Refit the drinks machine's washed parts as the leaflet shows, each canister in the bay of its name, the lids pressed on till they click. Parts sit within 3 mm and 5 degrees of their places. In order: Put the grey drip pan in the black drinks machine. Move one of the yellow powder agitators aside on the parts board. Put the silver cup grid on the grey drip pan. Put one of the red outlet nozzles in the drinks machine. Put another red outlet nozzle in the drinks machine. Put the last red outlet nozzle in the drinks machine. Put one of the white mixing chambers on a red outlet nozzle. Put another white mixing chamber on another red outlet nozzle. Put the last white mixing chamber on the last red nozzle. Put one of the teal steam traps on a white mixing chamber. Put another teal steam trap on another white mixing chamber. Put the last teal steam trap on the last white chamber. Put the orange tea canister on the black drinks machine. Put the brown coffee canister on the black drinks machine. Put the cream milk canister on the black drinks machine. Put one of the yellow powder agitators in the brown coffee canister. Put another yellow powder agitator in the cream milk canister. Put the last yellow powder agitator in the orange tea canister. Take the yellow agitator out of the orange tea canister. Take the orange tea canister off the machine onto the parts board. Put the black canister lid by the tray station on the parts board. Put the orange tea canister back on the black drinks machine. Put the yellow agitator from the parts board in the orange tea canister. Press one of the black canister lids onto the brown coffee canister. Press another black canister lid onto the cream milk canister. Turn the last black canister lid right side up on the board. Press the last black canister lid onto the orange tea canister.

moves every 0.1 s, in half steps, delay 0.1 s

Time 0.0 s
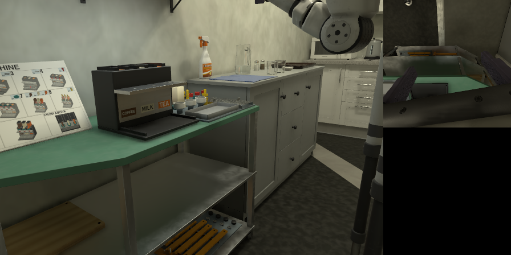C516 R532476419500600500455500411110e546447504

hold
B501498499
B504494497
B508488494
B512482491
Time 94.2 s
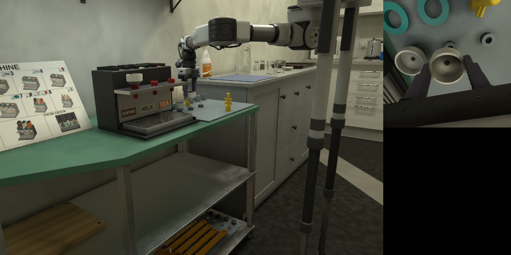C516 R493553586500600500561500579055e525488502

R492420429
R490422425
R487428420
R481432417
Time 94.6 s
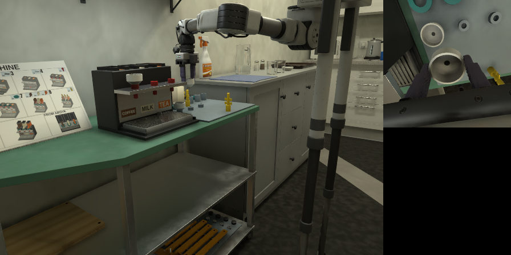C516 R492534569500600500561500579055e535477489

R473438414
R466442414
R456452413
R448460412500502500500e523496480
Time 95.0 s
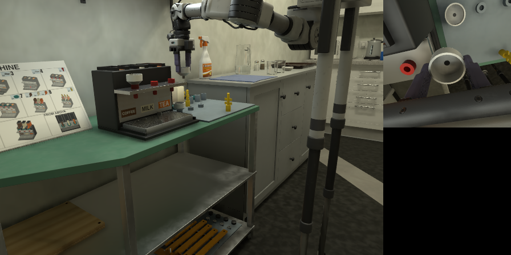C516 R486521551500600500561500579055e542473481

R441470411e514502488
R436480414
R432486415
R433492416
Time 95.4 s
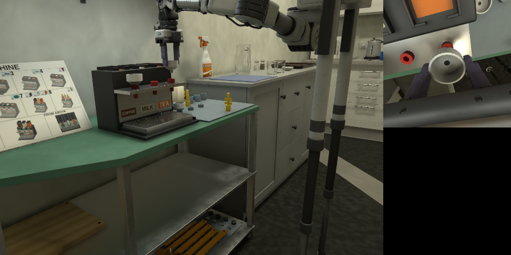C516 R474515533501600501562499579055e544473479

R442494429
R457498448
R477500472
hold
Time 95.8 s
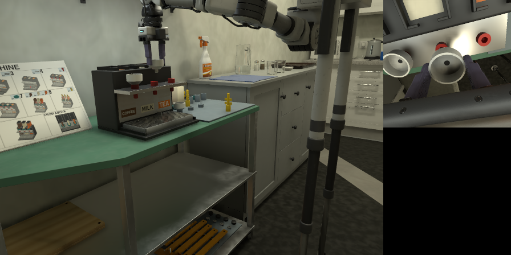C516 R463514519501600500562499579055e542473481

hold
hold
R498500501
hold
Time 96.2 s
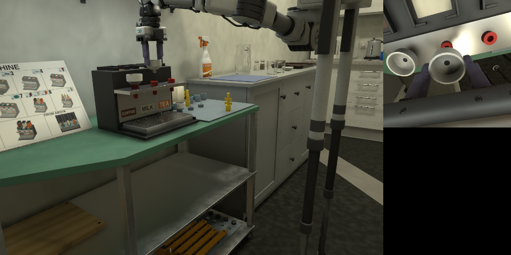C516 R463514519500600500562500579055e542473481

R499514503
R496536505499498503500
R496552505
R497552504
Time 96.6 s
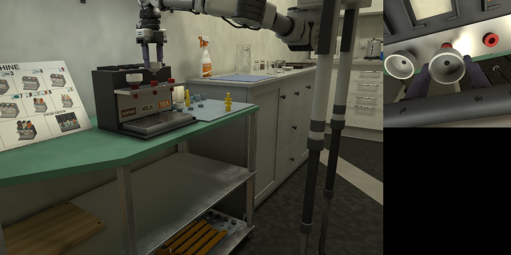C516 R462519519499600500561501579055e542476480

R501538502
R500518500
R500504500
hold
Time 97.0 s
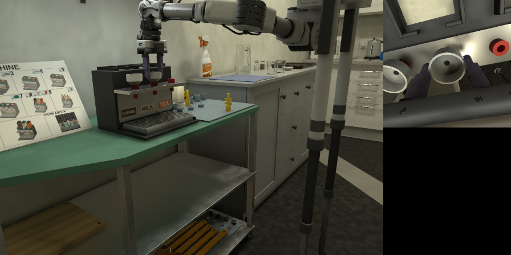C516 R462525520499600500561501579055e542479480

hold
R500502500500502500513
hold
R500502500500500500500
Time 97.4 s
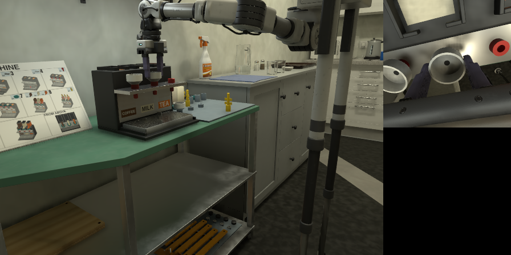C516 R462525520499600500561501579055e542479480

hold
hold
hold
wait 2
R500478500
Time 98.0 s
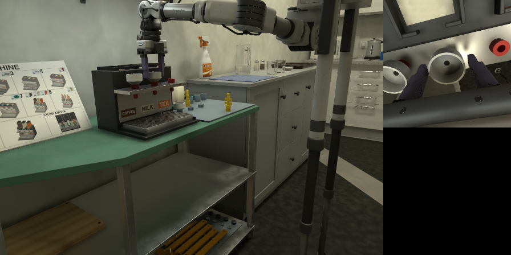C516 R462526520499600500561501579068e542479480

R502458503
R516448525501494502500
R535454549502488503503
R549466571503482505500
